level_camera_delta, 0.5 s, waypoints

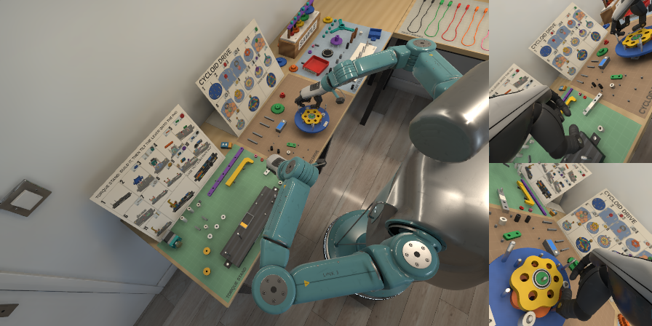R 158 858 718, -5 100 5, -97 -6 22, 11, tips 17 27 105, 18 63 108, 6 44 65. L 16 790 375, 0 100 0, 63 0 -78, 10, tips 17 -29 106, 18 -65 107, 6 -43 74. Base. Camera 916, -11 87 47, 99 13 0

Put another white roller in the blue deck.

R496470489501501500502t501498501i499502500m500500502 L473500486500500500499t500500500i500500500m500500499 B500500500
